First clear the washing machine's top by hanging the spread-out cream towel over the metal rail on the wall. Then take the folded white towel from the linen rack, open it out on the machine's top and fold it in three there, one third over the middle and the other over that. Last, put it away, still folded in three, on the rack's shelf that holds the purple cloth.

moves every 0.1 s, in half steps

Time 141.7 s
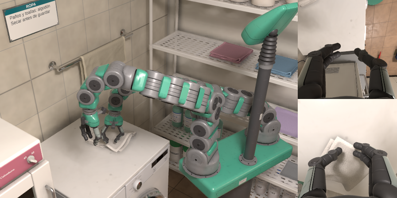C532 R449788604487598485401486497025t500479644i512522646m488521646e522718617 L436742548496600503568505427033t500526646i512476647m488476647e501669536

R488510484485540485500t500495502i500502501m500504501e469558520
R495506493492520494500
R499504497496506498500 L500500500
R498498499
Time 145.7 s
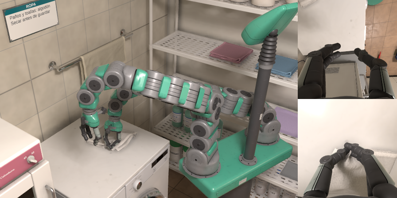C532 R450795604487598482404492525000t500498645i512500646m488513646e521721619 L436742548496600503568505427033t500526646i512476647m488476647e501669536

R501454512
R501472507i500482490
R498488504
hold
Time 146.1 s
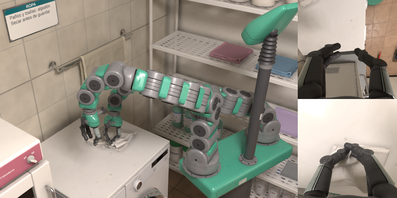C532 R450790605488598482404493525000t500498645i512500646m488513646e521719620 L436742548496600503568505427033t500526646i512476647m488476647e501669536

hold
hold
R508494527503508499500 L510530537499490502500
R517488557506516501500 L521562575497480501500e504524509
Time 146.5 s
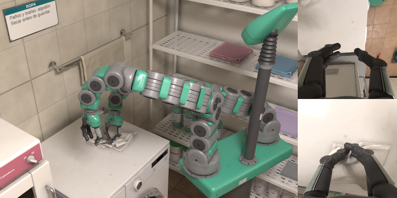C532 R451789609487598484405493529000t500498645i512500646m488513646e522718621 L438747553495600502572505430033t500526646i512476647m488476647e501669536

R519482569508518502500 L528574592498478499500
R520480565508516502500 L528574592500478500500
R520484568508518502500 L528574592500476500500
R519482567507518504500 L529574590500476500500
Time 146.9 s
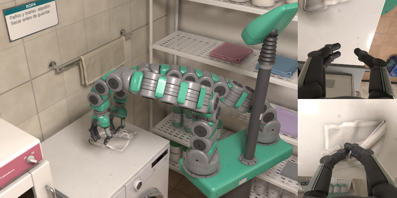C532 R455785624483598491409489541000t500498645i512500646m488513647e528707628 L444763573496600499583503444033t500526646i512476647m488476647e500673543

R521486566506518501500 L529574590500476500500
R519484567507518504500 L527574589499476502500
R519482567507518504500 L526574591499476502500
R521484566508518502500 L528574592500476500500
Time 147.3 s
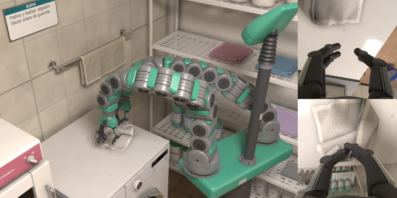C532 R459782638481598498416485552000t500498645i512500646m488513647e534699635 L449779592496600496591503459033t500526646i512476647m488476647e495675559

R518484569507518504500 L528574592502476501500
R517484561507516504500 L527570585501478503500
R513490539504512502500 L516542551501486503500
L506514519
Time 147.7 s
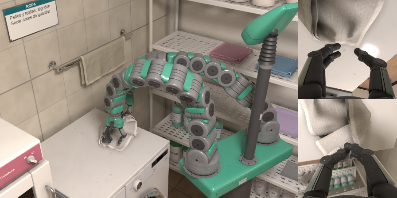C532 R462779649478598503422481559000t500499645i512500646m488513647e538694641 L454790606495600495596503471033t500526646i512476647m488476647e490677577

hold
R500502500
hold
hold
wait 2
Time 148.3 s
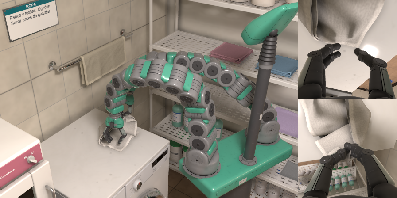C532 R462780649479598503422481559000t500499645i512500646m488513647e538694641 L454790607495600496596504471033t500526646i512476647m488476647e490678577

hold
L506520494500496500500t500499500i500502500m500501500
L513538489500492500500t500495499i500504499m500504499
L513540489t500498500i500502500m500501500
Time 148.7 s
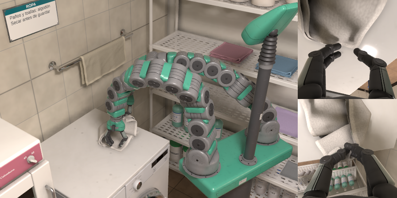C532 R462780649478598503422481559000t500499645i512500646m488513647e538694641 L456795605495600496597503475028t500523645i512478646m488477646e490679577

L506534492500496500500
L503528495i500499500
L501524498t500501500
L500514500
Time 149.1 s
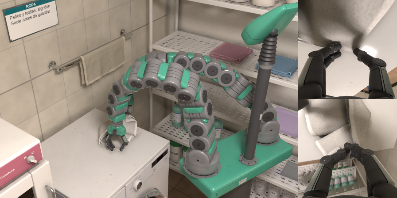C532 R462780649478598503422481559000t500499645i512500646m488513647e538694641 L456801604496600495597503476029t500523645i512478646m488477647e487682579

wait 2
Lt500501501
Lm500501500
Lt500497501i500504501m500505500
Lt500496501
L499504502i500504500m500505500
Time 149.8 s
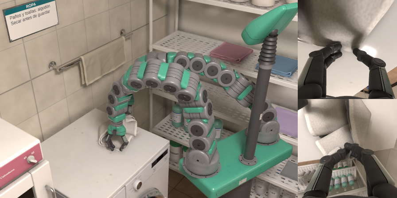C532 R462780649478598503422481559000t500499645i512500646m488513647e538694641 L456801604496600496597503476024t500521645i512479647m488480647e487682579

Lt500495500i500505500m500505500
Lt500495500i500505500m500505500
Lt500495500i500505500m500505500
Lt500495500i500505500m500505500
